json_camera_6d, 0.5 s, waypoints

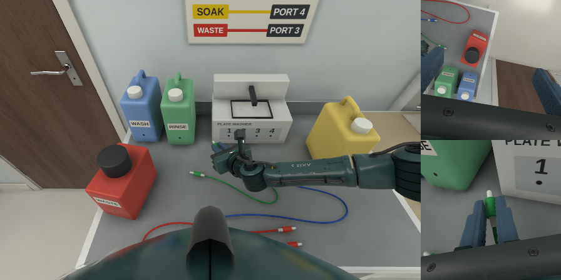R 24 23 680, -40 -31 86, 89 -34 30, 13. L -286 -97 39, 0 67 74, -100 0 0, 110. Base. Head 0 48. Camera 580, 0 -67 -74
{"right": {"position": [0.024, 0.023, 0.680], "rotation": [-0.201, -0.887, -0.415, 0.893, -0.341, 0.296], "gripper": 0.013}, "left": {"position": [-0.286, -0.097, 0.039], "rotation": [0.000, 0.743, -0.669, -1.000, 0.002, 0.002], "gripper": 0.110}, "base": [0.000, 0.000, 0.000], "head": [-0.001, 0.838]}

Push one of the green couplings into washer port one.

{"right": {"position": [0.057, 0.016, 0.682], "rotation": [-0.055, -0.959, -0.277, 0.994, -0.079, 0.074], "gripper": 0.000}, "left": {"position": [-0.286, -0.097, 0.039], "rotation": [-0.001, 0.743, -0.669, -1.000, 0.002, 0.003], "gripper": 0.110}, "base": [0.000, 0.000, 0.000], "head": [0.000, 0.838]}
